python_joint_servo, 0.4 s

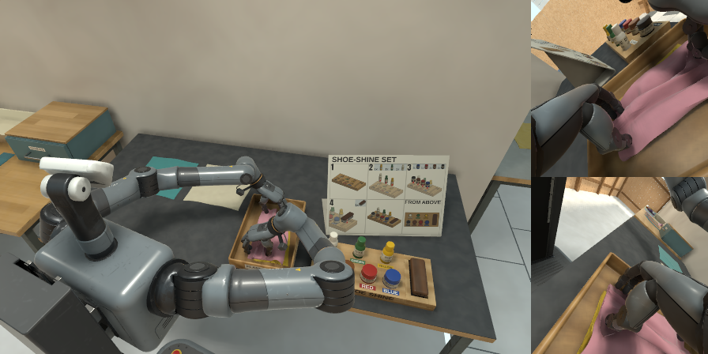R joints 60 83 -84 105 -48 53 89, 429 -174 28, 0 3 -100, -20 98 3, 51, tips 17 12 123, 27 80 125, 6 80 125, -13 40 66. L joints 73 17 -67 65 89 -52 -25, 620 -145 28, 0 -2 -100, -19 98 -2, 41, tips 17 -18 123, 26 -75 125, 6 -75 124, -13 -41 66. Torso joints 584. Base. Camera -182 -542 994, 66 35 -66, 44 -90 -3
right.servo_j([1.044, 1.442, -1.467, 1.839, -0.844, 0.920, 1.558])
right.gripper.move(0.051)
right.move_thumb(0.017, 0.012, 0.123)
right.move_index(0.027, 0.080, 0.125)
right.move_middle(0.006, 0.080, 0.125)
right.move_ring(-0.013, 0.040, 0.066)
left.servo_j([1.272, 0.294, -1.176, 1.127, 1.550, -0.904, -0.444])
left.gripper.move(0.041)
left.move_thumb(0.017, -0.018, 0.123)
left.move_index(0.026, -0.075, 0.125)
left.move_middle(0.006, -0.075, 0.124)
left.move_ring(-0.013, -0.041, 0.066)
torso.move(0.584)
base.move(0.000, 0.000, 0.000)

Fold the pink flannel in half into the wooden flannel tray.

right.servo_j([1.045, 1.441, -1.468, 1.840, -0.845, 0.919, 1.560])
right.gripper.move(0.052)
right.move_thumb(0.017, 0.011, 0.123)
left.servo_j([1.322, 0.280, -1.175, 1.114, 1.553, -0.968, -0.404])
left.gripper.move(0.022)
left.move_thumb(0.018, -0.035, 0.121)
left.move_index(0.025, -0.064, 0.123)
left.move_middle(0.006, -0.064, 0.122)
left.move_ring(-0.013, -0.040, 0.066)
